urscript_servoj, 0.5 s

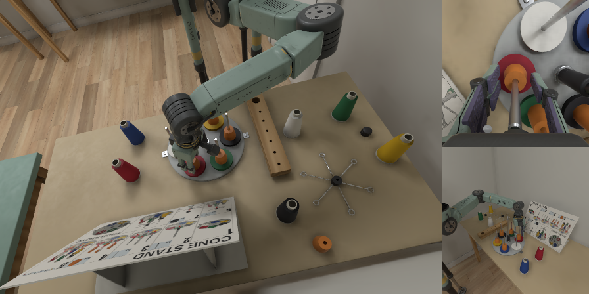R joints -32 99 91 106 74 79 -133, 658 -219 64, -10 -17 -98, -87 50 0, 48. Torso joints 600. Base. Camera 973 -106 646, -50 -2 -87, 18 97 -13
servoj([-0.5542, 1.7244, 1.5907, 1.8458, 1.2847, 1.3764, -2.3179])
rq_move(154)
set_torso([0.600])
set_base([0.000, 0.000, 0.0000])

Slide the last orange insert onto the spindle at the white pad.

servoj([-0.5429, 1.7754, 1.4871, 1.7750, 1.1696, 1.4986, -2.1306])
